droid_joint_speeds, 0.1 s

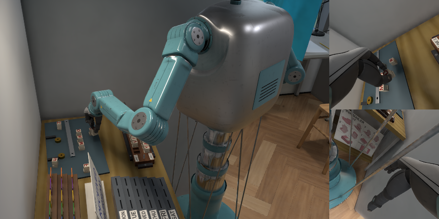R joints -32 29 -29 121 5 -49 -2, 161 -151 -5, -11 -10 -99, 76 63 -15, 96, tips 15 -12 123, 21 106 124, 4 106 125. L joints -24 45 7 113 38 -48 8, 344 399 88, 0 0 -100, -100 9 0, 4, tips 15 -33 124, 15 -61 125, 6 -44 70. Torso joints 431. Base. Camera -578 987 869, 57 -63 -53, -71 -70 7

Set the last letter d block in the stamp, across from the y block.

[0.01, 0.00, 0.00, 0.01, 0.01, -0.01, 0.00, 0.00, 0.000, 0.000, 0.000, 0.000, 0.000, 0.000, 0.000, 0.000, 0.000, -0.20, 1.05, -0.42, -0.28, 1.93, 0.79, -1.92, 1.00, 0.000, 0.000, 0.000, 0.000, 0.000, 0.000, 0.000, 0.000, 0.000, -0.003, 0.000, 0.000, 0.00]
